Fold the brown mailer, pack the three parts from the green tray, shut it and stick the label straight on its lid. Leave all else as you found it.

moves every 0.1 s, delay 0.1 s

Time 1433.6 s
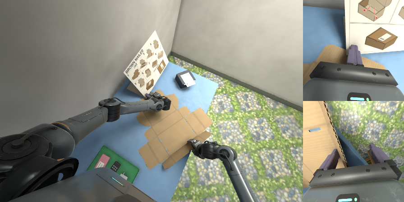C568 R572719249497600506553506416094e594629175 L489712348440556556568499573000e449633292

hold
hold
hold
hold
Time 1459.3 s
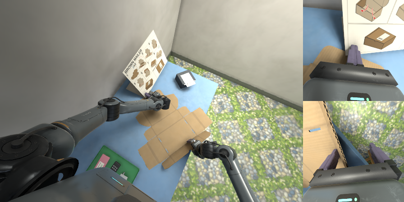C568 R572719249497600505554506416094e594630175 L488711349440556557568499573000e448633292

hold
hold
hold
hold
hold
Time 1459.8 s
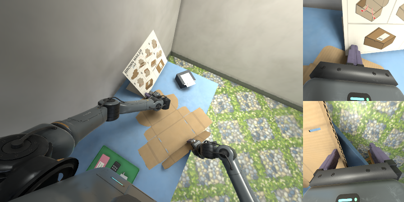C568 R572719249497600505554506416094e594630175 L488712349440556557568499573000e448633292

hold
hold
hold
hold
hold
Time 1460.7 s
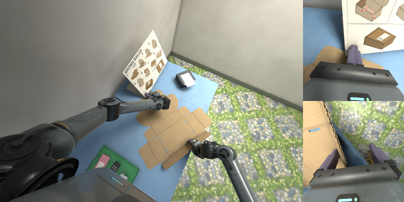C568 R572719249497600505554506416094e594630175 L488711349440556557568499573000e448633292

hold
hold
hold
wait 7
L483508506
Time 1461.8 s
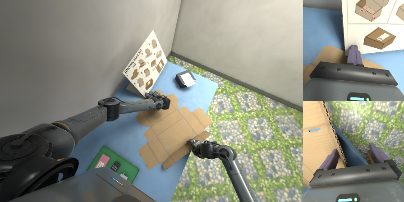C568 R572719249497600505554506416094e594630175 L488711349440556557568499573000e448633292

hold
hold
hold
hold
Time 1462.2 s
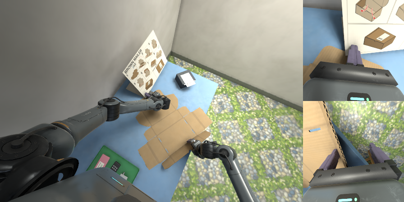C568 R572719249497600505554506416094e594630175 L488711349440556557568499573000e448633292

L483507507
hold
hold
R508512483
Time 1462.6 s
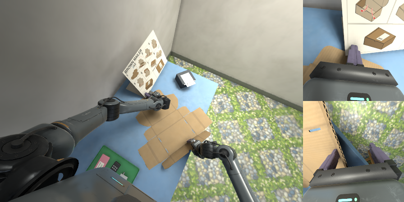C568 R572719249497600505554506416094e594630175 L488711349440556557568499573000e448633292

L482507507
hold
hold
hold
hold
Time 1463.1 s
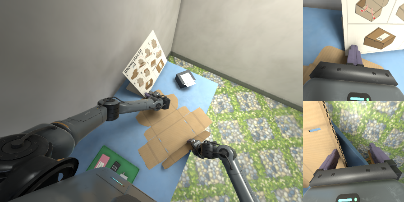C568 R572719249497600505554506416094e594630175 L488711349440556557568499573000e448633293

hold
hold
hold
hold
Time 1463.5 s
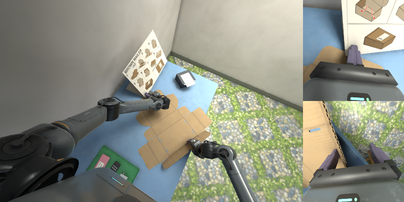C568 R572719249497600505554506416094e594630175 L488711349440556557568499573000e447633293

hold
hold
hold
hold
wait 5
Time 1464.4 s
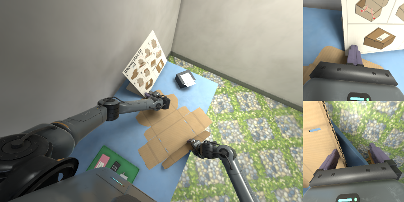C568 R572719249497600505554506416094e594630175 L488711349440556557568499573000e448633293

hold
hold
hold
hold
hold
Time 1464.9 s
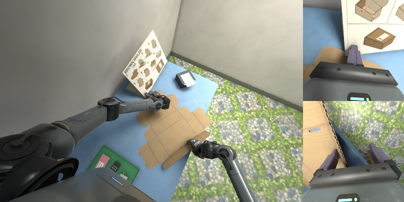C568 R572719249497600505554506416094e594630175 L488711349440556557568499573000e448633293

hold
hold
hold
hold
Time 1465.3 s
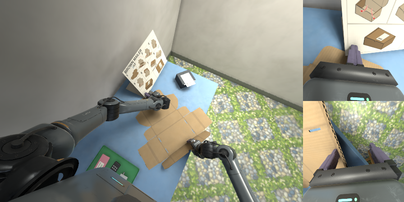C568 R572719249497600505554506416094e594630176 L488711349440556557568499573000e448633293

hold
hold
hold
hold
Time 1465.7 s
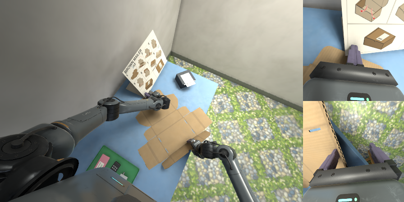C568 R572719249497600505554506416094e594630175 L488711350440556557568499573000e447633293

hold
hold
hold
hold
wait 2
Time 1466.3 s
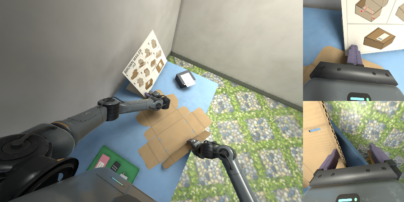C568 R572719249497600505554506416094e594630175 L488711350440556557568499573000e447633293

hold
hold
hold
hold
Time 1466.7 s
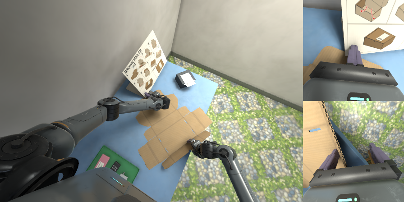C568 R572719249497600505554506416094e594630175 L488711350440556557568499573000e447633293

hold
R509512483
hold
hold
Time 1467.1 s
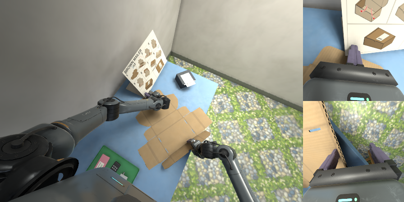C568 R572719249497600505554506416094e594630175 L488711350440556557568499573000e447633293

hold
hold
hold
hold
hold
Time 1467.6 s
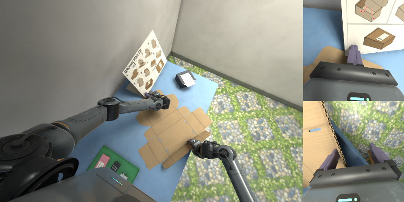C568 R572719249497600505554506416094e594630175 L488711350440556557568499573000e448633293

hold
hold
hold
L483508506
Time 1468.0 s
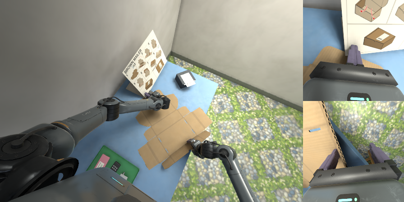C568 R572719249497600505554506416094e594630175 L488711350440556557568499573000e448633293

hold
hold
hold
hold
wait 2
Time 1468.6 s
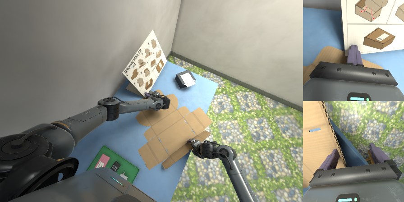C568 R572719249497600505554506416094e594630175 L488711350440556557568499573000e448633293

hold
hold
hold
hold
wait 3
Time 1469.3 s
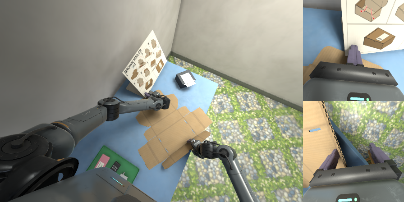C568 R572719249497600505554506416094e594630175 L488711350440556557568499573000e448633293

hold
hold
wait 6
L483508506
hold
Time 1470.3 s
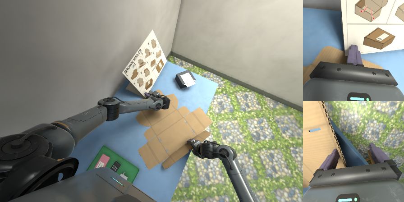C568 R572719249497600505554506416094e594630175 L488711350440556557568499573000e448633293

hold
hold
hold
hold
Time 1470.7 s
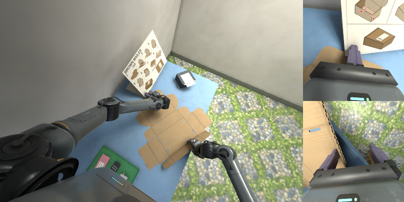C568 R572719249497600505554506416094e594630175 L488711350440556557568499573000e448633293

hold
R508512483
L483507507
hold
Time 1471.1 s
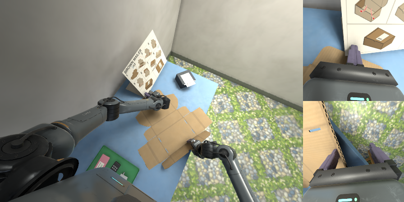C568 R572719249497600505554506416094e594630175 L488711350440556557568499573000e448633293

hold
hold
hold
hold
hold
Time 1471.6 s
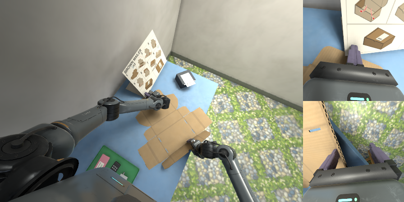C568 R572719249497600505554506416094e594630176 L488711350440556557568499573000e448633293

hold
hold
hold
hold
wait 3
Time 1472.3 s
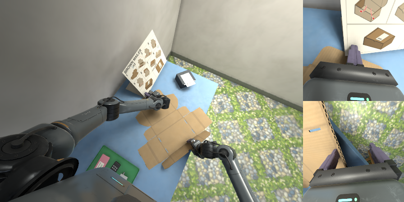C568 R572719249497600505554506416094e594630176 L488711350440556557568499573000e448633293

hold
hold
hold
hold
hold
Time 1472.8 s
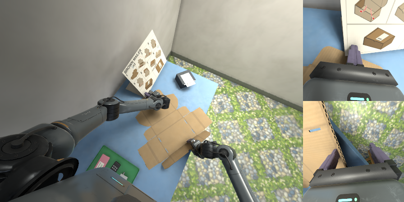C568 R572719249497600505554506416094e594630176 L488711350440556557568499573000e448633293

hold
hold
R509512483
hold
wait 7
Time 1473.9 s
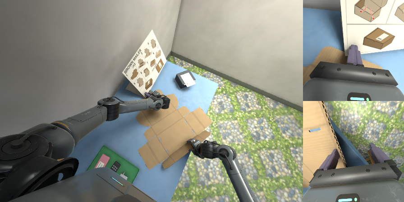C568 R572719249497600505554506416094e594630176 L488711350440556557568499573000e448633293

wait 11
L483508505
hold
hold
hold
hold
hold
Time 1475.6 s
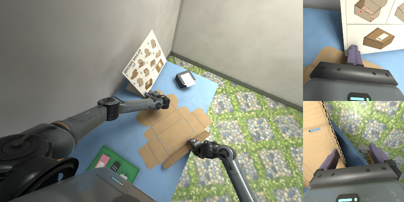C568 R572719249497600505554506416094e594630176 L488711350440556557568499573000e447633293

hold
hold
hold
hold
hold
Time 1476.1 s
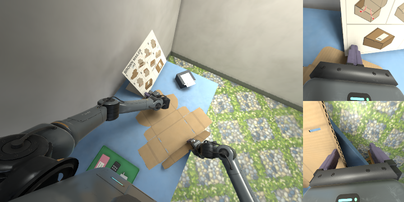C568 R572719249497600505554506416094e594630176 L488711350440556557568499573000e447633293

hold
hold
hold
hold
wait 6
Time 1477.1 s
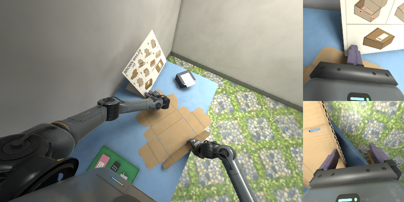C568 R572719249497600505554506416094e594630176 L488711350440556557568499573000e447633293

hold
hold
hold
hold
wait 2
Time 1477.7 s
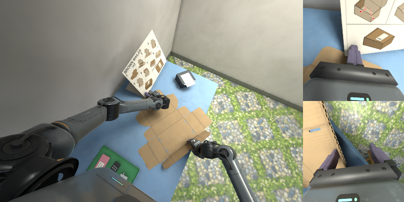C568 R572719249497600505554506416094e594630176 L488711350440556557568499573000e447633293

hold
hold
hold
hold
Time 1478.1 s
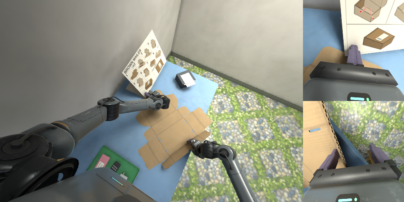C568 R572719249497600505554506416094e594630176 L488711350440556557568499573000e447633293

hold
L483508506
hold
hold
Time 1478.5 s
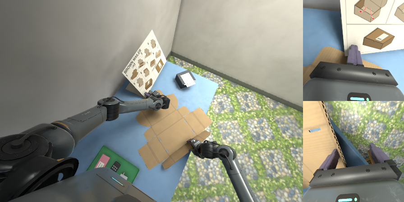C568 R572719249497600505554506416094e594630176 L487711350440556557568499573000e447633293

hold
hold
L482508507
hold
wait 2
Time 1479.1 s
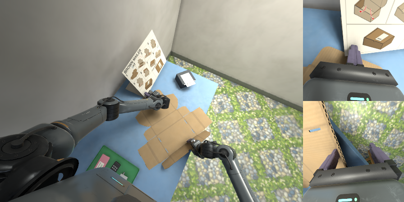C568 R572719249497600506554506416094e594630176 L487711350440556557568499573000e447633293

L481508507
hold
hold
hold
hold
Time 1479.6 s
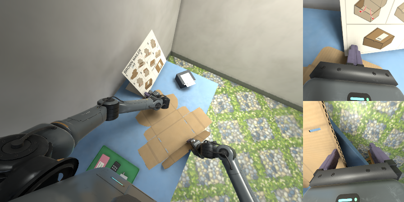C568 R572719249497600506554506416094e594630176 L487711350440556557568499573000e447633293

hold
hold
hold
L481508507
hold
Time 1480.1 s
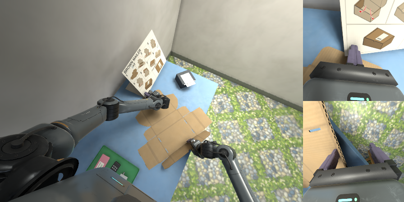C568 R572719249497600506554506416094e594630176 L487711350440556557568499573000e447633293

hold
hold
hold
hold
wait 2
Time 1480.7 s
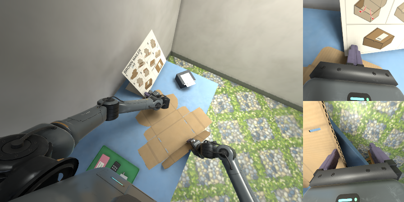C568 R572719249497600506554506416094e594630176 L487711350440556557568499573000e447633293

hold
hold
hold
hold
hold
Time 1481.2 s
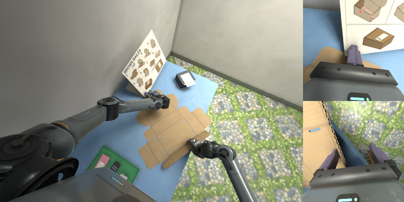C568 R572719249497600506554506416094e594630176 L487711350440556557568499573000e447633293

hold
hold
hold
hold
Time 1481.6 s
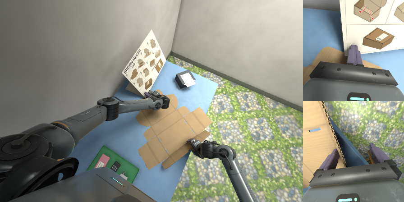C568 R572719249497600506554506416094e594630176 L487711350440556557568499573000e447633293

hold
hold
hold
hold
hold
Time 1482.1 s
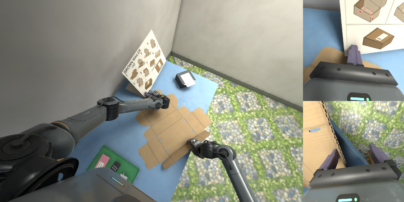C568 R572719249497600506554506416094e594630176 L487711350440556557568499573000e447633293

hold
hold
hold
hold
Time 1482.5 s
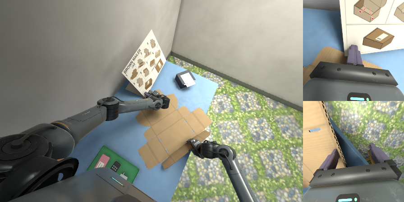C568 R572719249497600506554506416094e594630176 L487711350440556557568499573000e447633293

hold
hold
hold
hold
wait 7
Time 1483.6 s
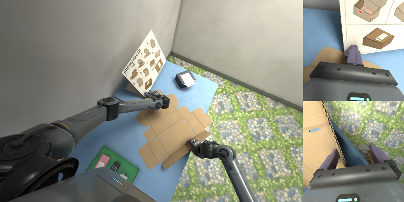C568 R572719249497600506554506416094e594630176 L487711351440556557568499573000e447633293

hold
hold
hold
hold
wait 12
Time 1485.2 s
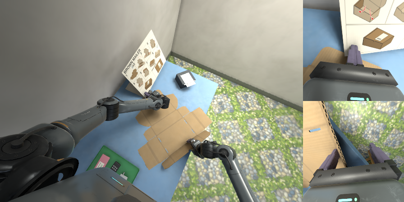C568 R572719249497600506554506416094e594630176 L487711351440556557568499573000e447633293

hold
hold
hold
hold
hold
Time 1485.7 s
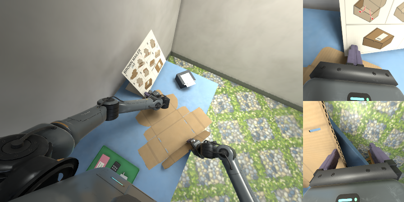C568 R572719249497600506554506416094e594630176 L487711351440556557568499573000e447633293

hold
hold
hold
hold
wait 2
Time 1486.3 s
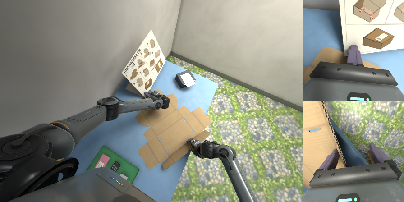C568 R572719249497600506554506416094e594630176 L487711351440556557568499573000e447633293

hold
hold
L482508506
hold
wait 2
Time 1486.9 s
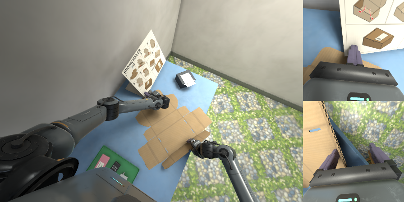C568 R572719249497600506554506416094e594630176 L487711351440556557568499573000e447633293

hold
L481509507
hold
hold
hold
